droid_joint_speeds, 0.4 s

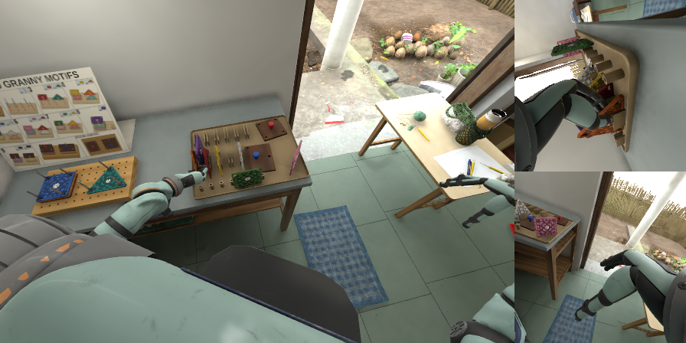R joints 20 22 32 108 110 -138 42, 421 -338 175, -15 40 -90, 94 34 0, 81, tips 13 -10 103, 18 89 104, 3 90 105. L joints -25 37 -3 120 32 -24 -55, 365 360 43, 71 44 -56, -53 85 0, 14, tips 13 -26 105, 18 -53 105, 4 -53 105. Torso joints 284. Base. Head 20 54. Camera 102 25 617, 48 20 -85, 34 -94 -3

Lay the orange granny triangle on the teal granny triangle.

[0.00, 0.00, 0.00, 0.00, 0.00, 0.00, 0.00, 0.00, 0.000, 0.000, 0.000, 0.000, 0.000, 0.000, 0.000, 0.000, 0.000, 0.00, 0.00, 0.00, 0.00, 0.00, 0.00, 0.00, 0.99, -0.001, -0.019, 0.000, 0.000, 0.016, 0.000, 0.001, 0.016, 0.000, 0.000, 0.000, 0.000, 0.000, 0.00, 0.00]
